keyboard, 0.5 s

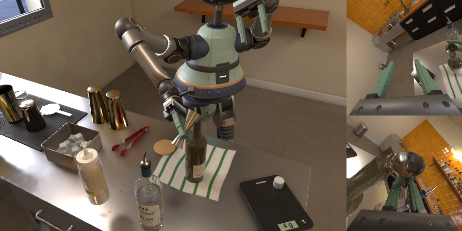R 27 549 611, 24 13 -96, -59 -77 -25, 18. L 223 291 741, 1 47 -88, -78 56 28, 52. Camera 821, -1 61 79, 100 2 0

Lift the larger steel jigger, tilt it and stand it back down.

R> x18
